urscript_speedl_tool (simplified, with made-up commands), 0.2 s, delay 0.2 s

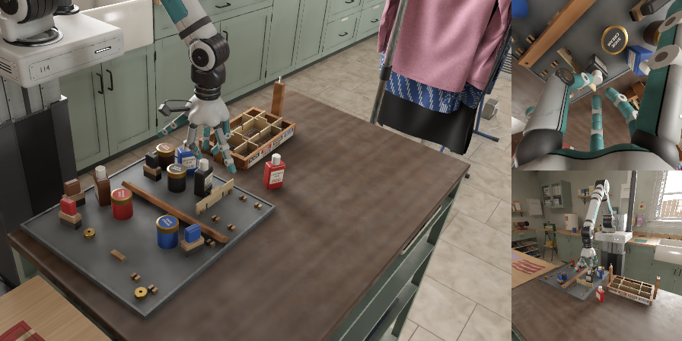R -65 663 1031, -1 100 0, 58 0 82, 29, tips 0 -23 146, 112 -37 130, 13 18 147, -13 18 147, -111 -36 131. Base. Camera 1683, 5 57 82, 100 -9 0

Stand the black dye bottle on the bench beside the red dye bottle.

speedl(in_tool([0.000, 0.000, 0.000, 0.00, 0.00, 0.00]), a=5)
rq_move(208)
set_thumb([0.000, 0.000, 0.000])
set_index([0.000, 0.000, 0.000])
set_middle([0.000, 0.000, 0.000])
set_ring([0.000, 0.000, 0.000])
set_little([0.000, 0.000, 0.000])
set_base([0.000, 0.000, 0.00])
